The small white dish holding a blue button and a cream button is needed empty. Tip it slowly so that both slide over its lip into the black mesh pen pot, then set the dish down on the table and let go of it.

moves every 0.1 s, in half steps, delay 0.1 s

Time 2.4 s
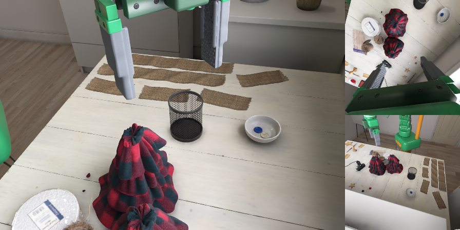C541 R497549319500600500588500548094e434469342

hold
R507506508501496498500
R517514519502492497494
R534528537503482495500
R549544555504474493489
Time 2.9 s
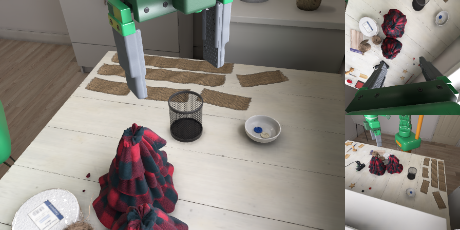C541 R501552323502600501584498554088e436471344

R557556566505468491500
R558562567506468490489
R560566568507468488500
R557568566506466490489
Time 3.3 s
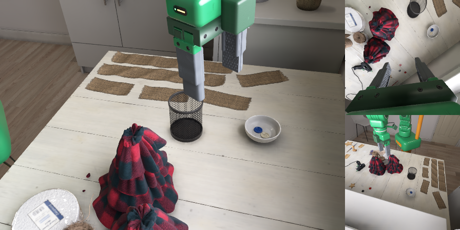C541 R514565337508599506568490572066e445479349

R555572565506466490500
R554574563506468490489
R552574562505470487500
R552574562505470487489
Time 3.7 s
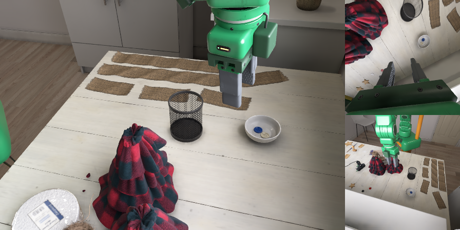C541 R526581351513598513548483586044e455490353

R547578559506468490500
R548580557506468490500
R546582553506470490500
R542588551506472490500
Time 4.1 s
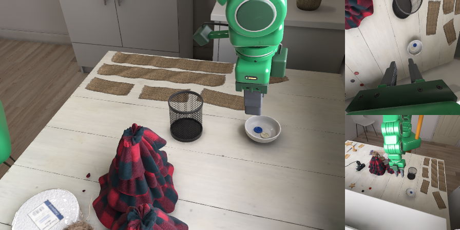C541 R536599363515597520525477594033e465504356

R536586546506474490500
R532580541503476490500
R522568531502482492500
R513546521503488495500
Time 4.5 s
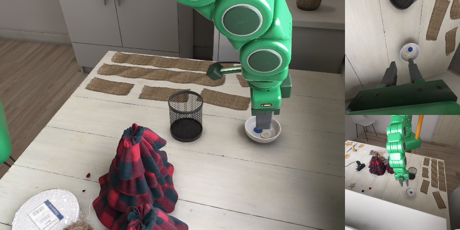C541 R543616371517595526507473596033e473518359

R507526513502492497500
R503514504
R502506501
hold
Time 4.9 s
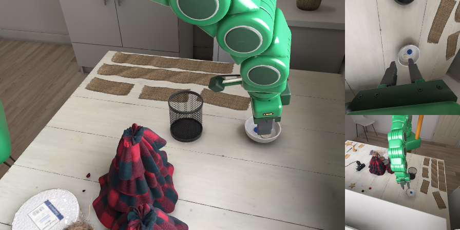C541 R544620373518595527503472596033e474522359

hold
R501500498
R507512492
R514524487
R517540491
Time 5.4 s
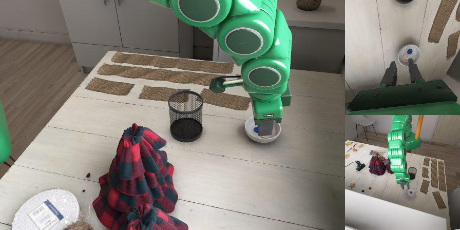C541 R545622372517595527504472596033e475525359

R515548502
R511546509
R507538508
R503526506
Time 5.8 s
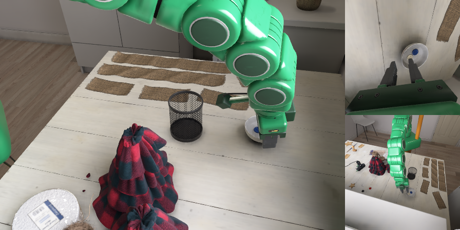C541 R548632373517595527504472596033e479533359

R502516505
R501506503
hold
R500500500500500500467
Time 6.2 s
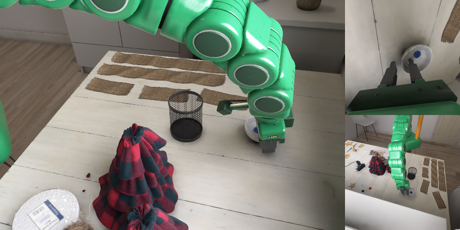C541 R549635373518595527504472596033e479535360

R500500500
hold
hold
hold
